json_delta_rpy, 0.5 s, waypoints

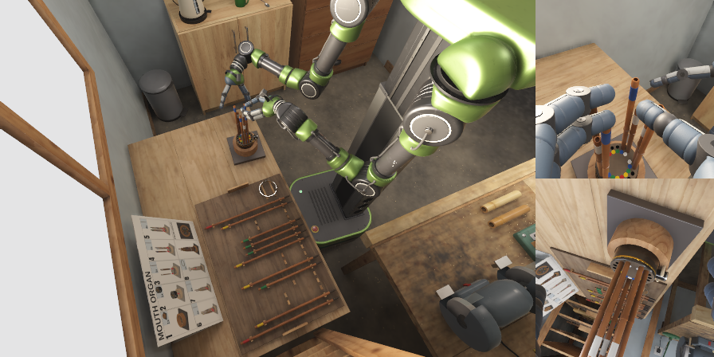R 463 -377 937, 18 66 -73, -90 -19 -39, 126, tips 0 -75 146, 12 74 147, -12 74 147. L 440 -222 1074, 76 -50 -41, -55 -84 0, 16, tips 0 18 145, 12 -16 147, -12 -14 145. Base. Camera 559 502 1911, -12 -43 -90, -96 28 0

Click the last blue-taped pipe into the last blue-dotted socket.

{"right": {"position": {"x": 1.6, "y": -0.7, "z": -1.1}, "rotation": {"roll": 0.0, "pitch": 0.1, "yaw": 0.0}, "thumb": {"thumb_x": 0.0, "thumb_y": 0.9, "thumb_z": -0.1}, "index": {"index_x": 0.0, "index_y": -0.1, "index_z": 0.1}, "middle": {"middle_x": 0.0, "middle_y": -0.1, "middle_z": 0.1}}, "left": {"position": {"x": 0.8, "y": -0.5, "z": 10.5}, "rotation": {"roll": 0.3, "pitch": 0.8, "yaw": -0.1}, "grip": 0.15, "thumb": {"thumb_x": 0.0, "thumb_y": 0.1, "thumb_z": 0.0}, "index": {"index_x": 0.0, "index_y": 0.5, "index_z": -0.7}, "middle": {"middle_x": 0.0, "middle_y": -5.3, "middle_z": 2.2}}, "base": {"forward": -0.1, "left": 0.0, "turn_left": 0.0}}
